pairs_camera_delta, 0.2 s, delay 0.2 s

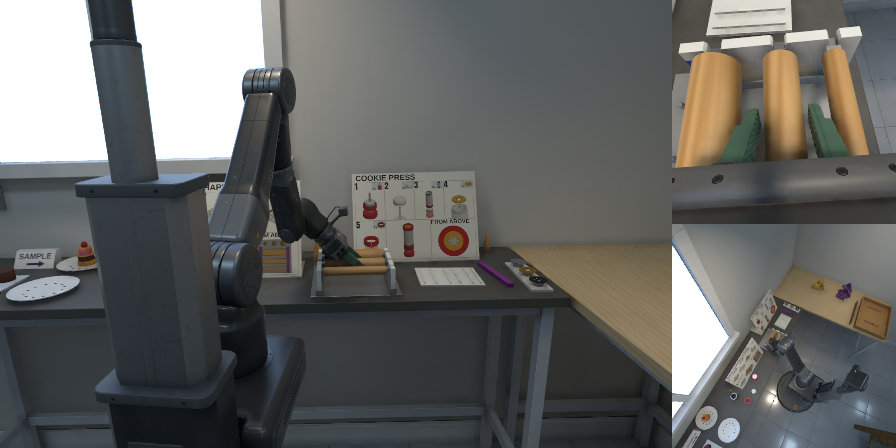R 73 115 1229, 76 63 17, 0 26 -97, 45. Base. Camera 496, -2 -97 -26

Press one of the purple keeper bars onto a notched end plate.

position x=+2 y=-13 z=-3 rotation rx=+0.0 ry=-0.2 rz=+0.0 grip=+1 | base forward=+0 left=+0 turn_left=+0.0
